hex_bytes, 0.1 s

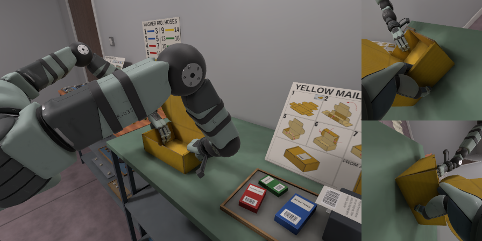R 37 441 620, 17 89 42, -68 -20 70, 3, tips 11 33 103, 17 48 103, 4 50 105, -10 52 102. L -125 444 790, 1 100 -1, -72 1 69, 34, tips 12 -27 104, 18 -75 105, 4 -73 105, -10 -72 102. Base. Camera 1317, -3 41 91, 100 6 0

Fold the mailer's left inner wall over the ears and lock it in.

800800800800800800FFB800800800800800800800800800800800800800800800800800800EF481A73179A7F98887F37FF8477F37FF81B800800800800
